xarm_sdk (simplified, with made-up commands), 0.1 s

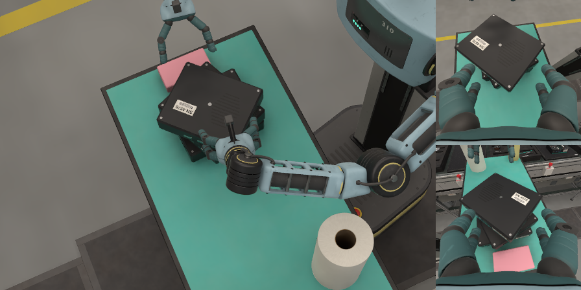R 465 -275 210, 34 75 -57, 91 -42 0, 106, tips 19 -61 131, 19 61 131, -19 61 131, -19 -61 131. L 521 -40 206, -30 -65 -69, -91 42 0, 106, tips 19 61 131, 19 -61 131, -19 -61 131, -19 61 131. Camera 871 527 1723, -19 -34 -92, -79 61 -7
right.set_servo_cartesian([464.6, -275.2, 210.4, -179.6, -55.2, 64.8])
right.set_gripper_position(807)
right.move_thumb(18.6, -61.1, 131.2)
right.move_index(18.6, 61.1, 130.9)
right.move_middle(-18.6, 60.8, 131.2)
right.move_ring(-18.6, -60.8, 131.4)
left.set_servo_cartesian([521.1, -39.8, 205.6, -179.8, -46.1, -115.0])
left.set_gripper_position(806)
left.move_thumb(18.6, 61.0, 131.1)
left.move_index(18.6, -61.2, 130.9)
left.move_middle(-18.6, -60.8, 131.1)
left.move_ring(-18.6, 60.8, 131.4)

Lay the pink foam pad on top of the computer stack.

right.set_servo_cartesian([465.4, -273.8, 209.9, -179.6, -55.2, 64.8])
right.set_gripper_position(802)
right.move_thumb(18.6, -60.7, 131.2)
right.move_index(18.6, 60.8, 131.0)
right.move_middle(-18.6, 61.1, 131.1)
right.move_ring(-18.6, -60.6, 131.7)
left.set_servo_cartesian([521.0, -38.5, 205.2, -179.8, -46.1, -115.0])
left.set_gripper_position(803)
left.move_index(18.6, -61.1, 131.0)
left.move_middle(-18.6, -61.2, 130.9)
left.move_ring(-18.6, 60.3, 131.3)
